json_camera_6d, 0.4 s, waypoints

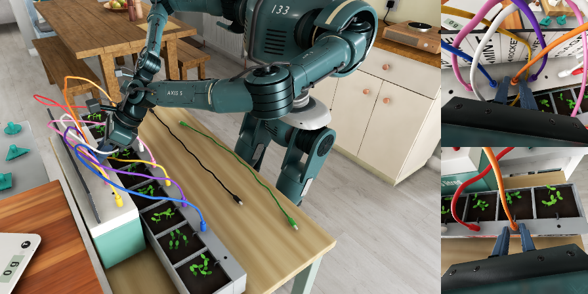R -340 -103 1088, -47 88 11, -70 -44 56, 22. L -308 23 787, -63 70 34, -24 -59 77, 22. Base. Camera 673, 0 -79 -61
{"right": {"position": [-0.340, -0.103, 1.088], "rotation": [-0.539, -0.191, -0.821, -0.698, -0.443, 0.562], "gripper": 0.022}, "left": {"position": [-0.308, 0.023, 0.787], "rotation": [-0.738, -0.402, -0.542, -0.244, -0.590, 0.770], "gripper": 0.022}, "base": [0.000, 0.000, 0.000]}

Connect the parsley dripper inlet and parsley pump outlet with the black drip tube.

{"right": {"position": [-0.259, -0.161, 1.146], "rotation": [-0.458, 0.070, -0.886, -0.798, -0.471, 0.375], "gripper": 0.022}, "left": {"position": [-0.243, -0.093, 0.719], "rotation": [-0.875, -0.369, -0.314, -0.097, -0.502, 0.859], "gripper": 0.022}, "base": [0.000, 0.000, 0.000]}
